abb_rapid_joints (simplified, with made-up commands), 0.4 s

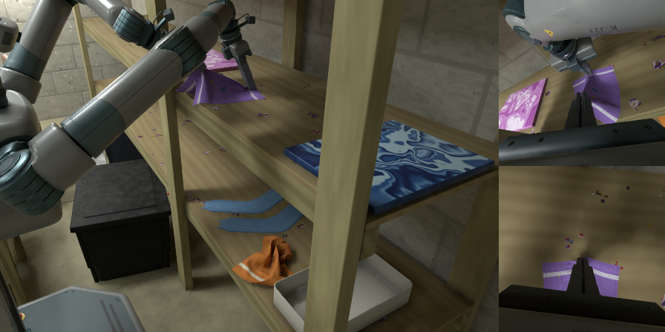R joints 120 -4 -110 47 -73 84 58, 793 25 497, 37 -7 -92, -19 -98 0, 3. L joints 145 18 -112 117 79 -77 -99, 621 54 582, 83 11 -55, -10 -94 -34, 2. Torso joints 468. Base. Camera 66 -1037 878, 49 73 -47, 83 -56 0
T_ROB_R: MoveAbsJ [119.8,-3.6,-110.0,46.7,-73.0,83.7,57.6], v10, fine, tool0;
T_ROB_R: g_MoveTo 2.8;
T_ROB_L: MoveAbsJ [144.5,17.8,-112.0,116.7,78.7,-76.8,-98.8], v10, fine, tool0;
T_ROB_L: g_MoveTo 2.4;
Set_torso [468.5];
Set_base [0.0,0.0,0.0];

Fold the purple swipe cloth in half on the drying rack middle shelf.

T_ROB_R: MoveAbsJ [122.3,2.3,-106.0,52.6,-73.5,74.6,60.6], v150, fine, tool0;
T_ROB_R: g_MoveTo 4.0;
T_ROB_L: MoveAbsJ [146.0,16.1,-112.4,114.6,80.3,-79.2,-102.0], v40, fine, tool0;
T_ROB_L: g_MoveTo 4.2;
Set_base [-0.1,0.0,0.0];
